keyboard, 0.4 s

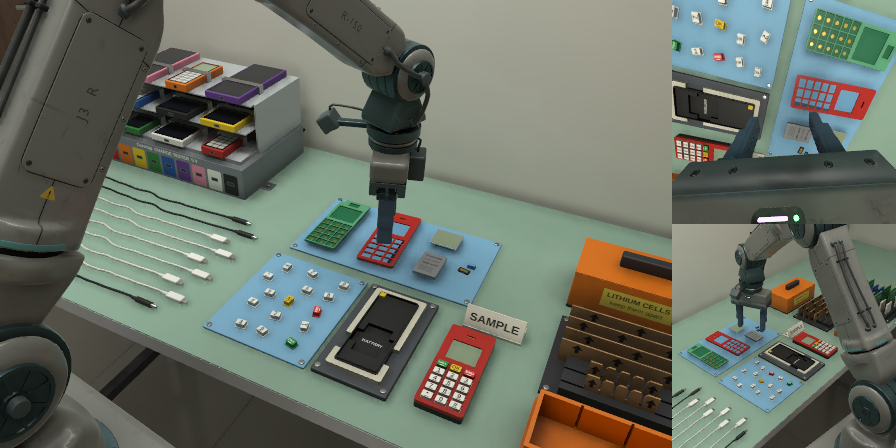R 73 485 713, -1 100 0, 15 1 99, 62. Base. Camera 588, 0 57 82, 100 0 0

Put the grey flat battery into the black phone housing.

> d60 f43 w11 e16
